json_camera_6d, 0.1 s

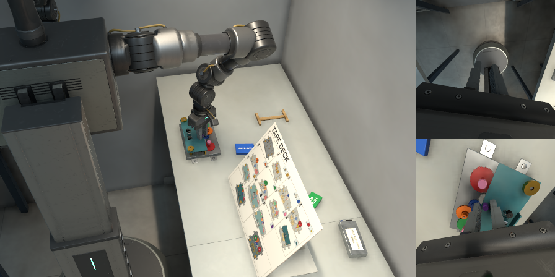R -24 -16 1654, -1 70 72, -69 51 -51, 19. L -554 -288 1547, -1 70 72, 99 9 -7, 19. Base. Camera 1231, 1 -70 -72
{"right": {"position": [-0.024, -0.016, 1.654], "rotation": [0.720, 0.504, -0.478, -0.694, 0.511, -0.507], "gripper": 0.019}, "left": {"position": [-0.554, -0.288, 1.547], "rotation": [0.116, -0.710, 0.695, 0.993, 0.091, -0.073], "gripper": 0.019}, "base": [0.000, 0.000, 0.000]}

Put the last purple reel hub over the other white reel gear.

{"right": {"position": [-0.020, -0.041, 1.630], "rotation": [0.720, 0.504, -0.477, -0.694, 0.511, -0.507], "gripper": 0.059}, "left": {"position": [-0.554, -0.288, 1.547], "rotation": [0.116, -0.710, 0.694, 0.993, 0.091, -0.073], "gripper": 0.019}, "base": [0.000, 0.000, 0.000]}
